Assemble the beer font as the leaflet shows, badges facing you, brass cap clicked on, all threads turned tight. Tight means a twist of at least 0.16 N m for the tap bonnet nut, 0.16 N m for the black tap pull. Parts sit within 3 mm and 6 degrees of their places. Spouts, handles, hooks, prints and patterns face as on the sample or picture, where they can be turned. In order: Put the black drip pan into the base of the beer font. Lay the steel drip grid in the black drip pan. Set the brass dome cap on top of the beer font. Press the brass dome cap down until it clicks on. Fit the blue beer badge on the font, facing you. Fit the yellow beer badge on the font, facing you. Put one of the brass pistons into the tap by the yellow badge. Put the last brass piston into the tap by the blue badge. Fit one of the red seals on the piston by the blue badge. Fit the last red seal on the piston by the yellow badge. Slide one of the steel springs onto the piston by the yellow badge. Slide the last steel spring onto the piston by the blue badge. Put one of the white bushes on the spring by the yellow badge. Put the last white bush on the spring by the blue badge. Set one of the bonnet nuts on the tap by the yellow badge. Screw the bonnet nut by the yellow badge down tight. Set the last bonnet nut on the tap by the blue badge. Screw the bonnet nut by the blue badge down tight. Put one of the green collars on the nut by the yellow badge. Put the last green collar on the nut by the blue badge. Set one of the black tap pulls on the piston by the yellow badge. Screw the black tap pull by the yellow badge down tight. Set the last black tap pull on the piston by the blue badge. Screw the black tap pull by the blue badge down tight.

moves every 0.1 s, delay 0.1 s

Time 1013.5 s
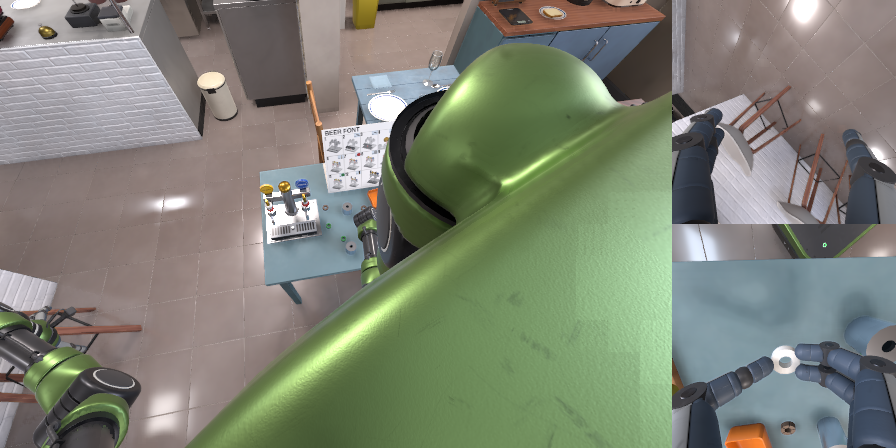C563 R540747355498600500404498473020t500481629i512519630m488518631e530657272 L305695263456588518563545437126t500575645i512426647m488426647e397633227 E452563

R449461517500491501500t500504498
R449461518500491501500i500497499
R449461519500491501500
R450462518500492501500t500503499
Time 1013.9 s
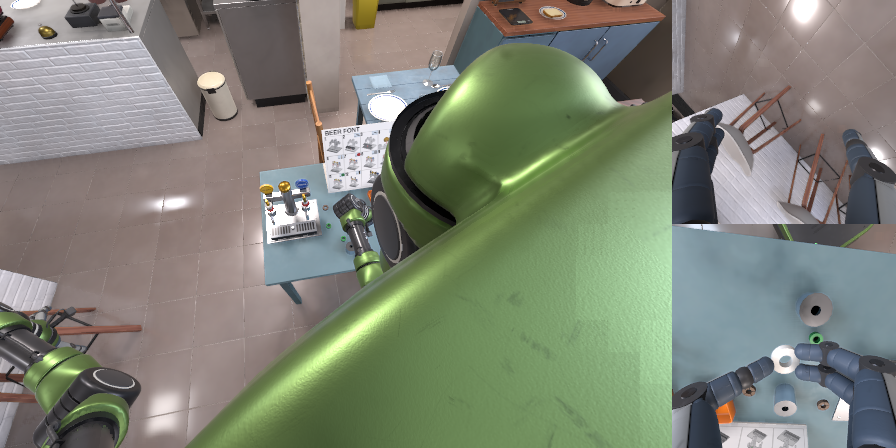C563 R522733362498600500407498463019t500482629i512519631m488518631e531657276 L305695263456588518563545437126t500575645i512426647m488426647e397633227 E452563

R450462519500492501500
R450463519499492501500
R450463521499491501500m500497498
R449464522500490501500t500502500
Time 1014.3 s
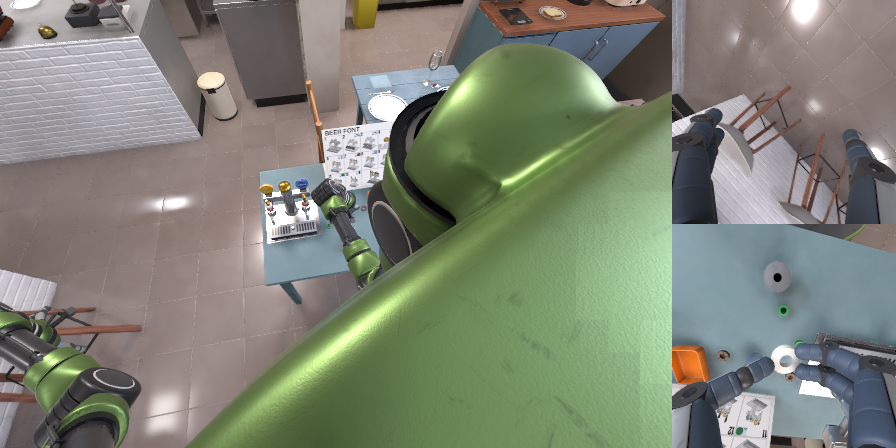C563 R504720369498600499411498454019t500482629i512519631m488518631e527657285 L305695263456588518563545437126t500575645i512426647m488426647e397633227 E452563

R449465522500490501500t500501500
R448468523500489500500
R448471523500487500500t500502499
R451478523500484500500
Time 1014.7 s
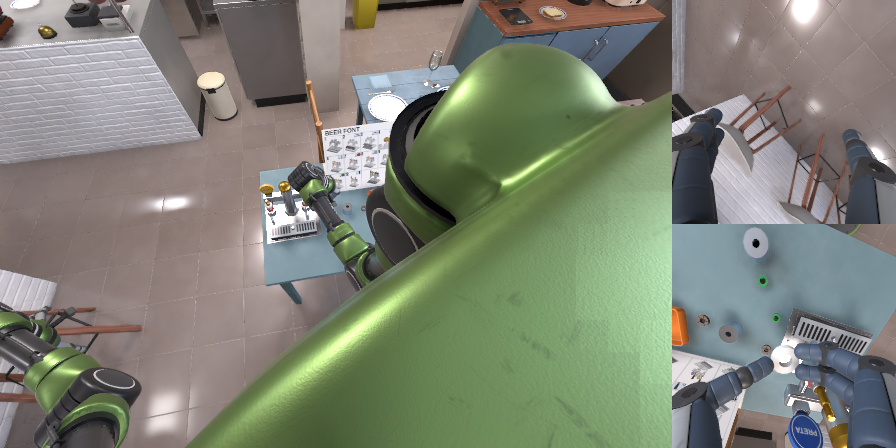C563 R484707378498600499419498441019t500481629i512518631m488518631e519655297 L305695263456588518563545437126t500575645i512426647m488426647e397633227 E452563

R457486521500482501500
R471494515500484501500
R484500509500487501500
R495502503500492501500
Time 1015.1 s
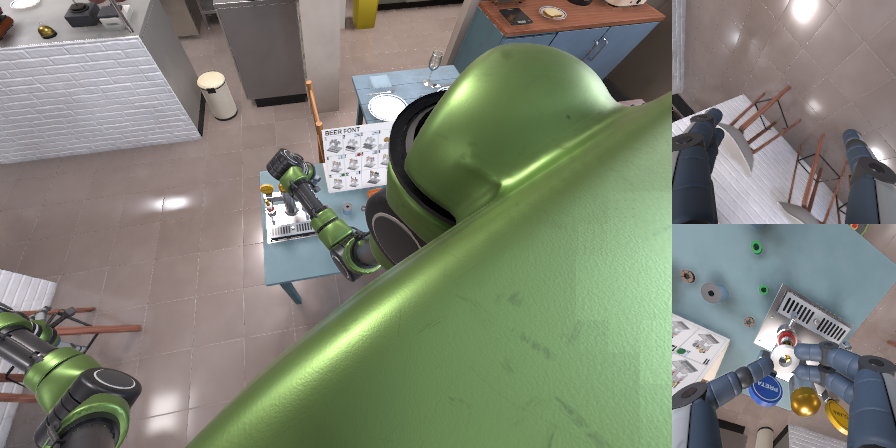C563 R472704384498600498431497428019t500481629i512518631m488518631e513653303 L305695263456588518563545437126t500575645i512426647m488426647e397633227 E452563

hold
hold
hold
hold
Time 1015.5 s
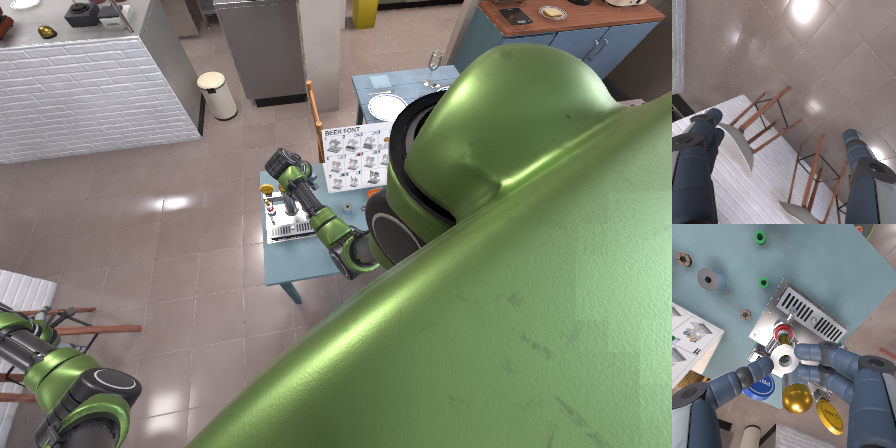C563 R471705384497600498435497424019t500481629i512518631m488518631e513653303 L305695263456588518563545437126t500575645i512426647m488426647e397633227 E452563

R500502499
R500504499500499499500
R500507499
R501511500
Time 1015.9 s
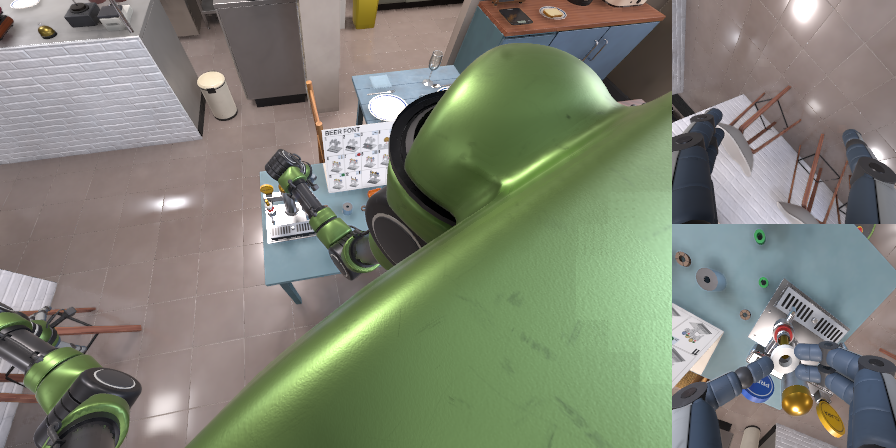C563 R471706384498600498435497424019t500481629i512518631m488518631e513653303 L305695263456588518563545437126t500575645i512426647m488426647e397633227 E452563

R501518500
R501525500
R501524499
R501518499
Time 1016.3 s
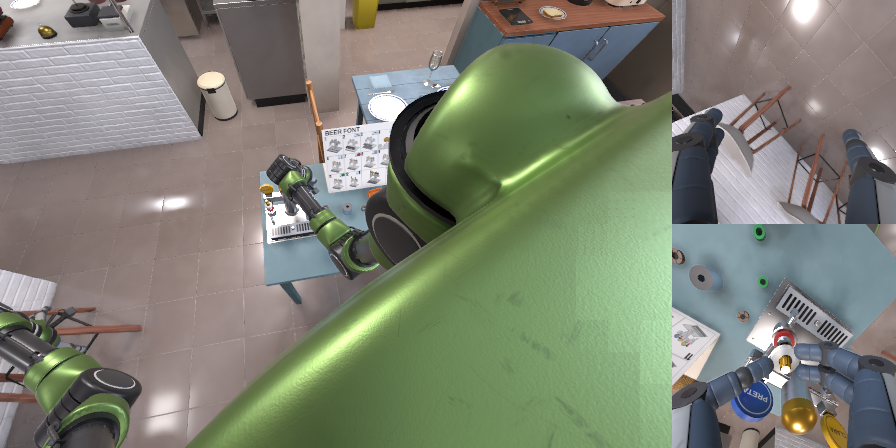C563 R471714384498600498436497424019t500481629i512518631m488518631e513653303 L305695263456588518563545437126t500575645i512426647m488426647e397633227 E452563

R501510500
hold
Ri500497498m500498499
hold
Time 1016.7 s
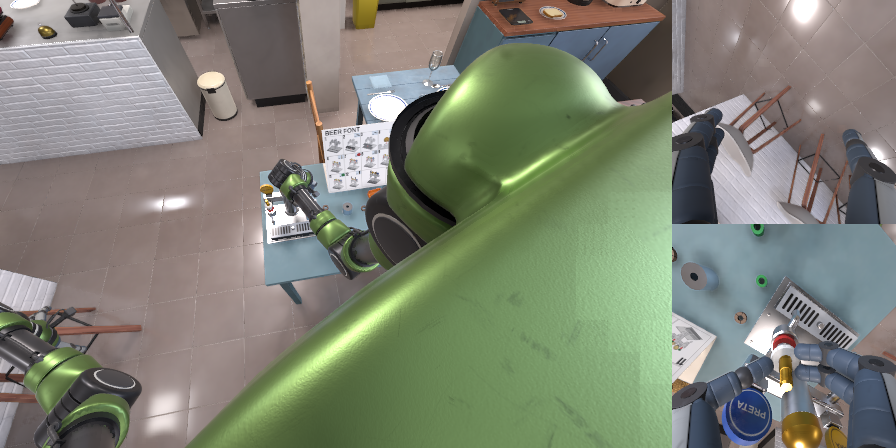C563 R471716385498600498436497424019t500481629i512518631m488517630e513653304 L305695263456588518563545437126t500575645i512426647m488426647e397633227 E452563

hold
hold
hold
R501499499i500498499m500499500
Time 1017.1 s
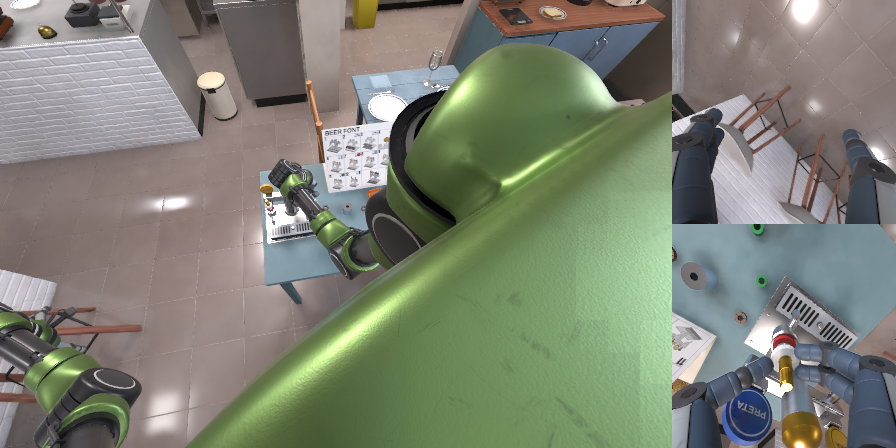C563 R471716385498600498436497424019t500481629i512518630m488517630e513653303 L305695263456588518563545437126t500575645i512426647m488426647e397633227 E452563

Rt500501500i500499500
Rt500499500i500501500m500501500
R501499500t500497500i500502500m500502500
Rt500496500i500504500m500504500
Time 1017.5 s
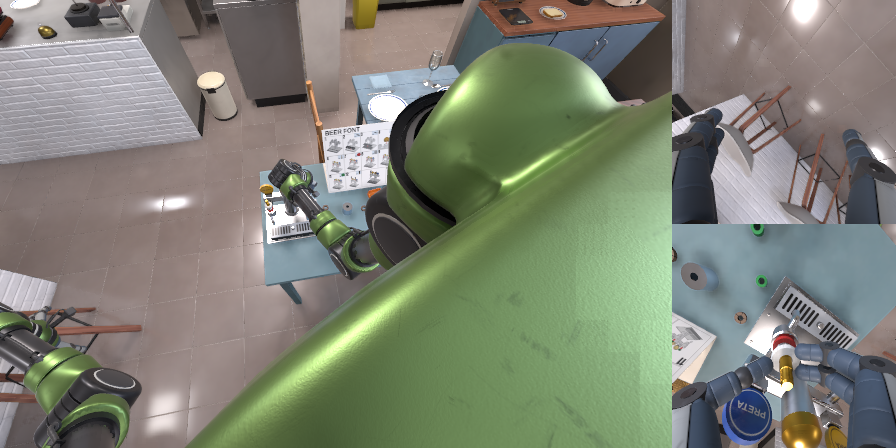C563 R471716384498600498436497424022t500480630i512519631m488518631e513653303 L305695263456588518563545437126t500575645i512426647m488426647e397633227 E452563

Rt500495500i500505500m500505500
Rt500496500m500505500
hold
R501498499
